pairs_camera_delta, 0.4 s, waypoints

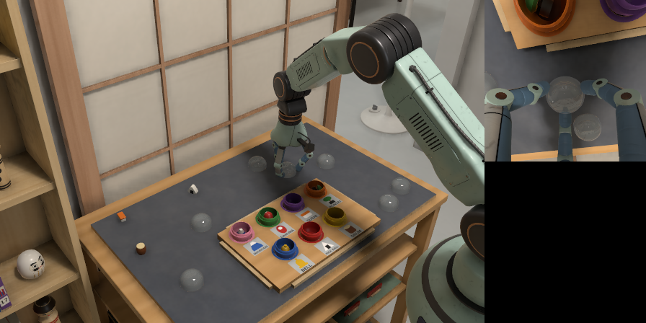R 122 15 1377, 0 81 58, -100 0 0, 44, tips 0 -31 146, 27 15 146, -25 14 146. Base. Camera 861, 0 -81 -58

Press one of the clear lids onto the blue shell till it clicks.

position x=-5 y=+3 z=-75 rotation rx=+0.1 ry=-1.6 rz=-1.0 grip=-15 thumb thumb_x=+0 thumb_y=+10 thumb_z=-3 index index_x=-13 index_y=-7 index_z=-5 middle middle_x=+12 middle_y=-8 middle_z=-5
